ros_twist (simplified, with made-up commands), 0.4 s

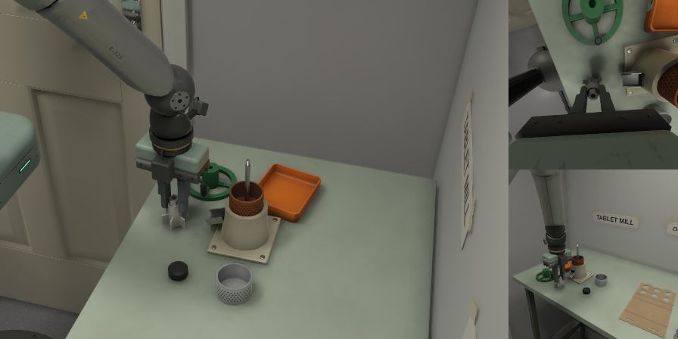R 449 77 52, 0 0 -100, 99 -12 0, 22. Camera 770 -739 806, -17 77 -62, 97 25 4

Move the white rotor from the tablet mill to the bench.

twist: {linear: {x: 0.000, y: 0.001, z: -0.014}, angular: {x: 0.00, y: 0.00, z: 0.00}}
gripper: {position: 0.000}
